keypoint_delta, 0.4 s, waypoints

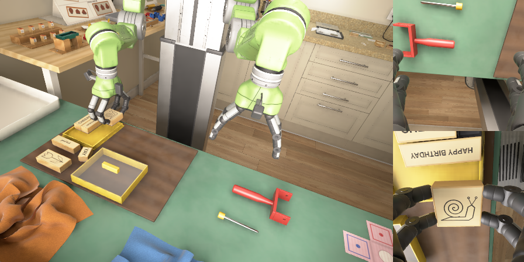R -221 491 688, 1 100 -1, 45 0 89, 51, tips 18 -34 137, 18 33 134, -18 33 134, -18 -33 134. L 163 345 452, 0 100 0, -95 0 30, 126, tips 18 74 147, 18 -74 147, -18 -74 147, -18 74 147. Base. Camera 553, 8 59 80, 99 -14 0

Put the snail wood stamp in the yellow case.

R488507508508501513489501490t500505499i500491498m500491498r500509498 L500500499500501501500501501 B500500500
